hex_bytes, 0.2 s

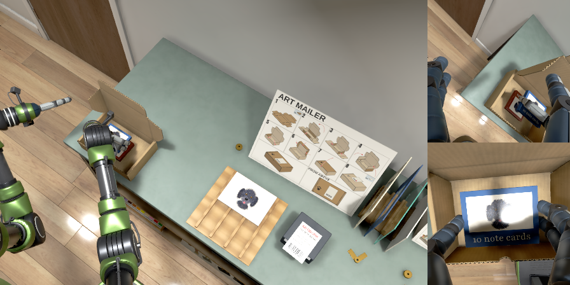R -364 1312 668, 21 93 31, 83 0 -56, 94, tips 0 -54 145, 12 57 147, -12 57 146. L -557 1187 730, 31 67 67, 92 -40 -2, 126, tips 0 75 145, 12 -74 146, -12 -74 146. Base. Camera 2207, 0 90 44, 100 0 0

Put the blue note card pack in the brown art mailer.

7838099357F47FE81A5FE800800800800800800800800800800800800800800800000800800800800800800800800800800800800
